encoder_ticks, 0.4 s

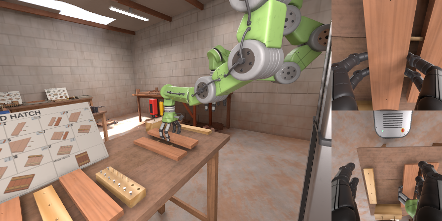R joints -27 -62 91 87 112 157 49, 309 -80 206, 0 0 -100, 0 100 0, 126, tips 18 -74 147, 18 74 147, -18 74 147, -18 -74 147. L joints -19 3 47 41 144 111 73, 522 46 31, 0 1 -100, 1 100 1, 67, tips 18 43 146, 18 -40 140, -18 -40 140, -18 43 142. Torso joints 797. Base. Camera -6 672 364, 65 -73 -21, -75 -65 -6
1735,1345,3086,3036,3319,3839,2608,126,18,-74,147,18,74,147,-18,74,147,-18,-74,147,1830,2078,2584,2517,3683,3307,2878,67,18,43,146,18,-40,140,-18,-40,140,-18,43,142,797,0,0,2048

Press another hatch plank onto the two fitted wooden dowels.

1736,1345,3086,3035,3320,3839,2608,126,18,-74,147,18,74,147,-18,74,147,-18,-74,147,1831,2102,2561,2497,3685,3298,2884,52,18,5,135,18,5,121,-18,6,122,-18,-8,120,797,0,0,2048
